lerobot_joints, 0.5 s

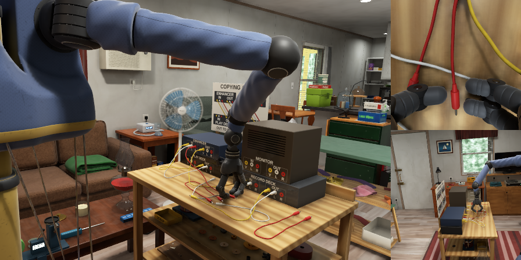R joints 81 53 -114 101 -60 -12 146, 672 -391 805, 1 0 -100, 98 -18 1, 22, tips 0 -23 159, 15 22 160, -15 21 160. Torso joints 846. Base. Camera -413 -1041 1319, 77 61 -18, 62 -78 3
{"j1.pos": 80.7, "j2.pos": 53.2, "j3.pos": -114.2, "j4.pos": 100.7, "j5.pos": -59.6, "j6.pos": -11.8, "j7.pos": 146.1, "grip.pos": 15, "thumb_x.pos": 0.0, "thumb_y.pos": -23.4, "thumb_z.pos": 159.1, "index_x.pos": 15.2, "index_y.pos": 21.7, "index_z.pos": 159.8, "middle_x.pos": -15.2, "middle_y.pos": 21.3, "middle_z.pos": 160.2, "t1.pos": 845.6, "forward.pos": 0.0, "left.pos": 0.0, "turn_left.pos": 0.0}

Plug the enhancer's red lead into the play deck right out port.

{"j1.pos": 80.6, "j2.pos": 53.2, "j3.pos": -114.0, "j4.pos": 100.7, "j5.pos": -60.0, "j6.pos": -11.8, "j7.pos": 146.1, "grip.pos": 15, "thumb_x.pos": 0.0, "thumb_y.pos": -23.6, "thumb_z.pos": 159.1, "index_x.pos": 15.2, "index_y.pos": 21.6, "index_z.pos": 161.5, "middle_x.pos": -15.2, "middle_y.pos": 21.8, "middle_z.pos": 160.1, "t1.pos": 845.3, "forward.pos": 0.0, "left.pos": 0.1, "turn_left.pos": 0.0}
